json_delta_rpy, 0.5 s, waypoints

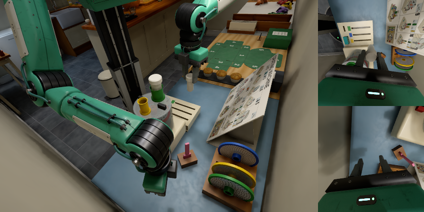R 620 -226 171, 0 0 -100, -70 71 0, 50. L 422 71 288, 0 1 -100, 99 11 0, 34. Base. Camera 778 -278 628, -64 34 -69, 58 81 -13

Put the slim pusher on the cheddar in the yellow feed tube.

{"right": {"position": {"x": -0.2, "y": -0.3, "z": 0.0}}, "left": {"position": {"x": -5.2, "y": -143.5, "z": 81.6}, "rotation": {"roll": 0.1, "pitch": 0.1, "yaw": -0.9}, "grip": 0.22}}
